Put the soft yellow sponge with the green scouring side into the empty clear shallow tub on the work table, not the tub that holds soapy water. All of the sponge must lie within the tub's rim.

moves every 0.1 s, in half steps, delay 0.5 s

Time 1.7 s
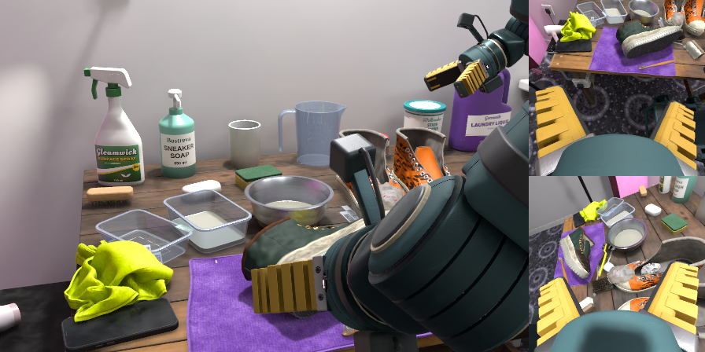C521 R585560519416550480484512598087e604468484 L516565353482557580598504519087e580474309

hold
R485502506499504498500
R459504516499510496500
R432506524498516494500
R415508531500524492500
R410510533498530488500
R406512536498534486500
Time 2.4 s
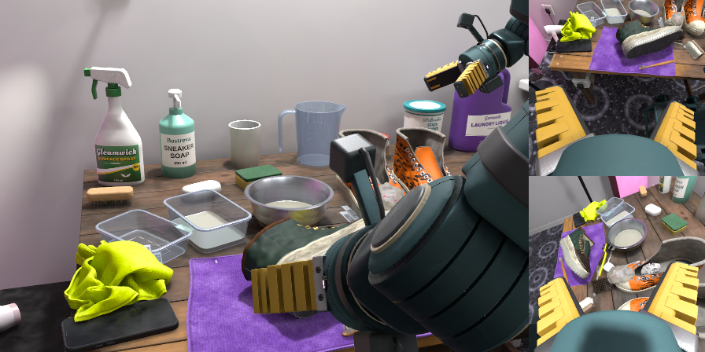C521 R584561520416550481485513598087e604468484 L516565353482557580598504519087e580474309

R408514536498536486500
R416516533498538486500
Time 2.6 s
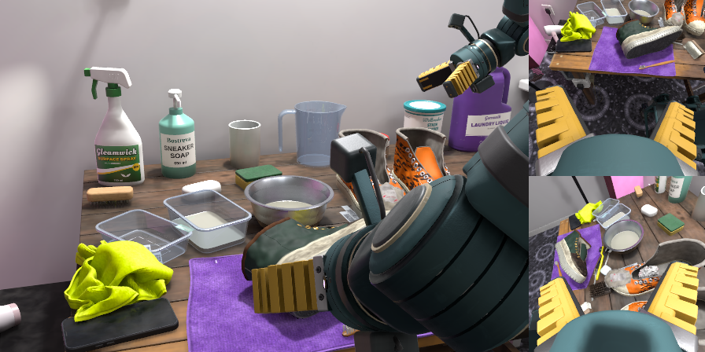C521 R577561522416552485491514599087e602467483 L516565353482557580598504519087e580474309

R422516532498538486500
R424516531498538486500
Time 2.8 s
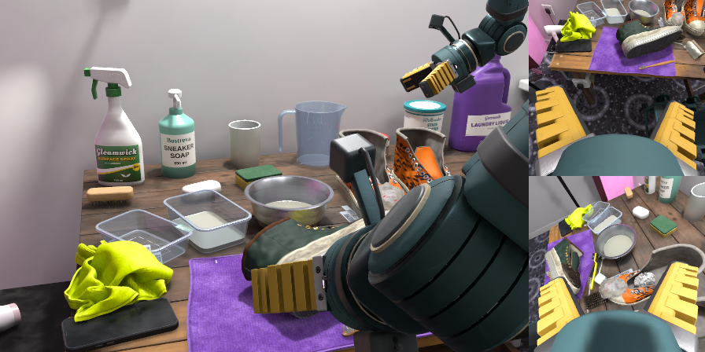C521 R570562525416554491498514599087e601467482 L516565353482557580598504519087e580474309

R424518533498538486500
R426522532498538486500
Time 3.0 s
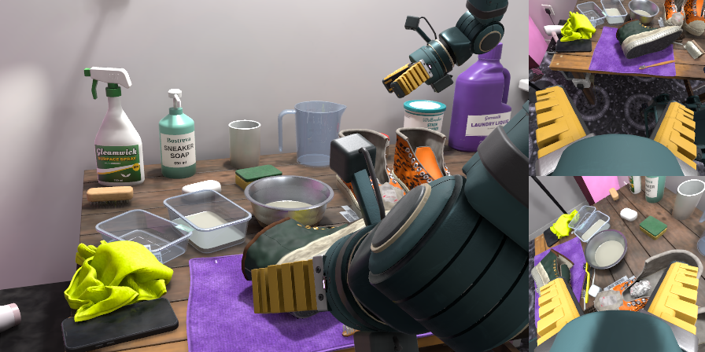C521 R560563529419558500511515598087e599466481 L516565353482557580598504519087e580474309

R428524532500538485500
R428524532500538485500
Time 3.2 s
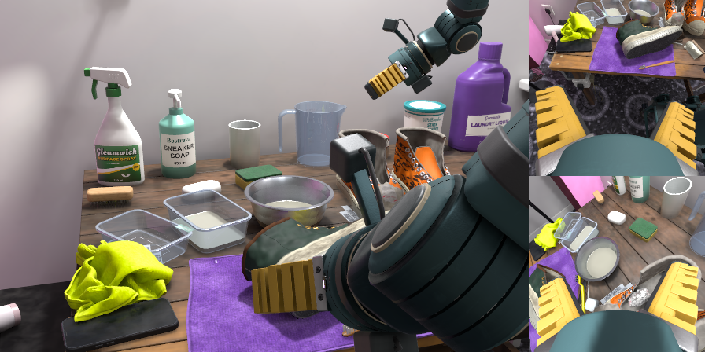C521 R551565532422562510525515596087e597465480 L516565353482557580598504519087e580474309

R426528532498536486500
R429534534498536486500
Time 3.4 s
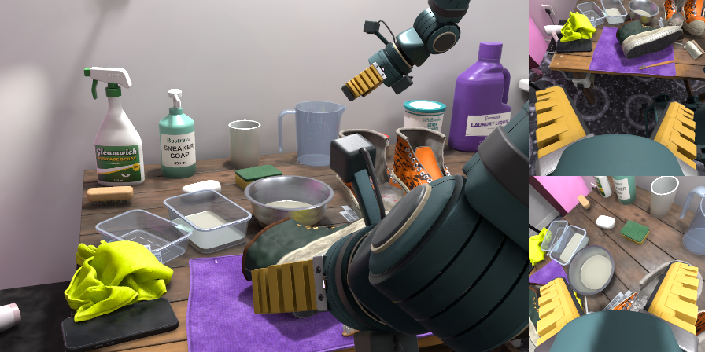C521 R541567537429567522541514590087e594466480 L516565353482557580598504519087e580474309

R427542536497536484500
R425548537497536484500
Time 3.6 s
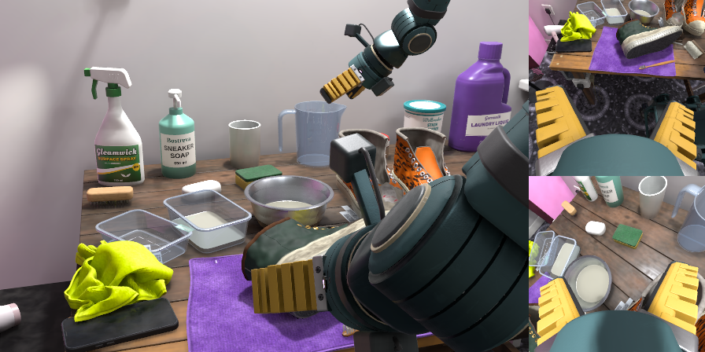C521 R534570540436570531553512584087e590468481 L516565353482557580598504519087e580474309

R428554538498534486500
R430562540498532488500
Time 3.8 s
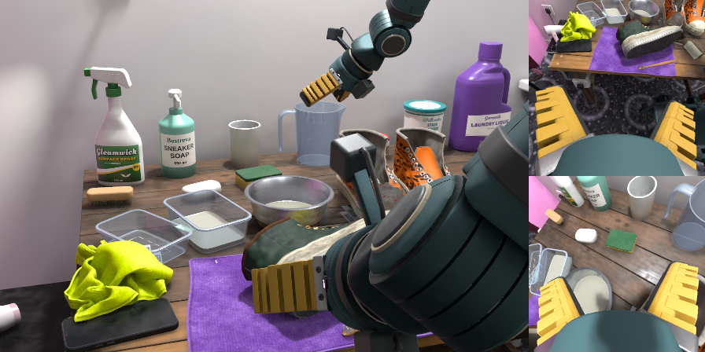C521 R526573543444574538564510576087e585471482 L516565353482557580598504519087e580474309

R444566537500526492500e420580503
R457564532502518493500e443576513
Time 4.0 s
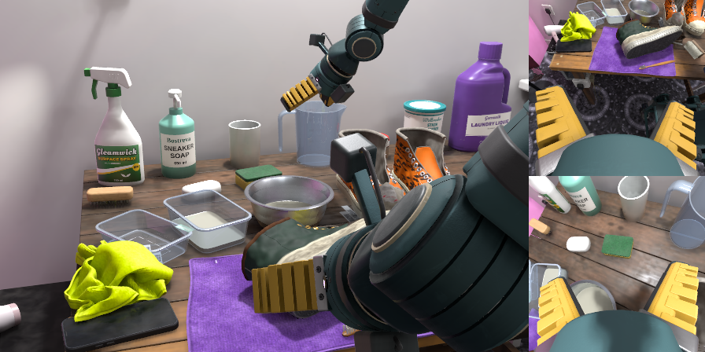C521 R521576546451576542572508569087e582473483 L516565353482557580598504519087e580474309

R473558527503510495500e462564513
R483552520e472554512
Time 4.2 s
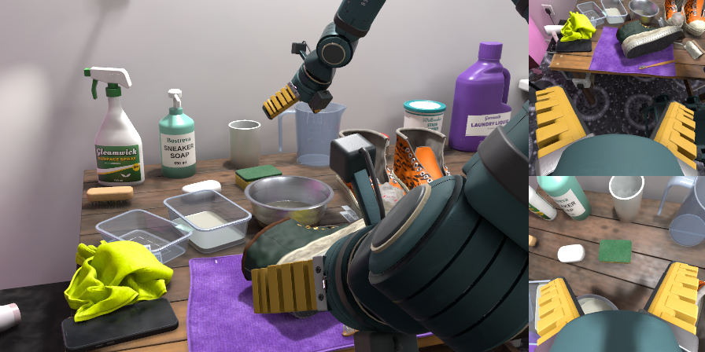C521 R511582550462580547582505557087e565482482 L516565353482557580598504519087e580474309

R491538513e483536507
R497518505e493516504
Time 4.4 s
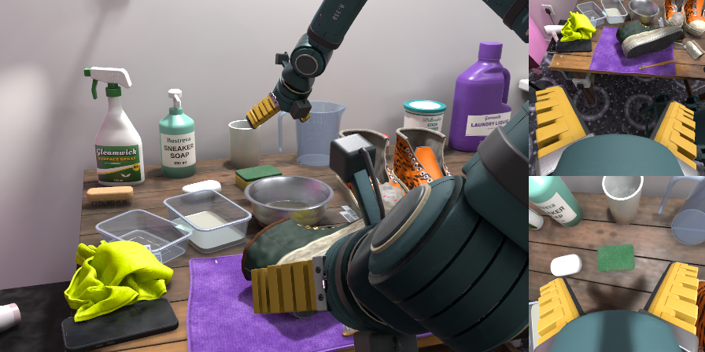C521 R506588553469581549586503550087e560486482 L516565353482557580598504519087e580474309

Re498504501
hold
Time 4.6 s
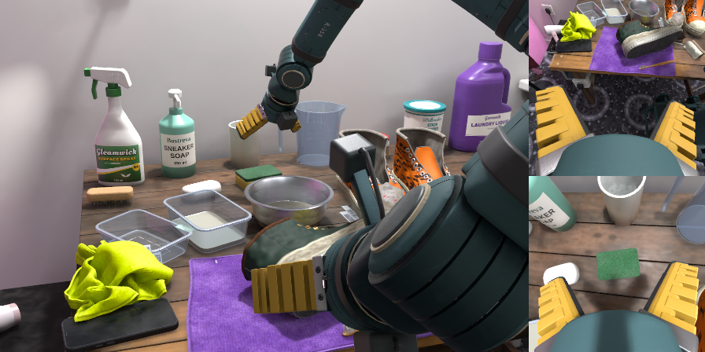C521 R501595557474581552589500545087e553497484 L516565353482557580598504519087e580474309

hold
hold
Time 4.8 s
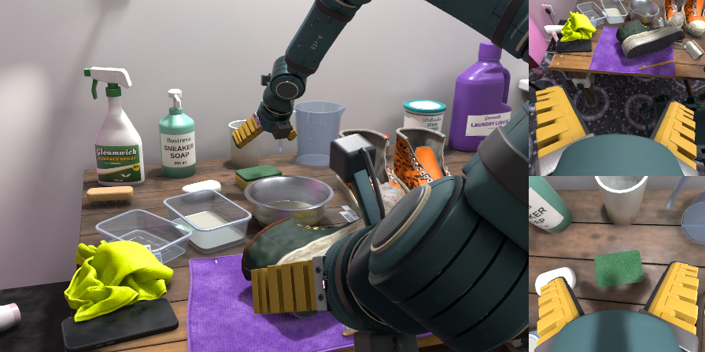C521 R501599558474582552589500545087e551500485 L516565353482557580598504519087e580474309

R495524506
R491548511
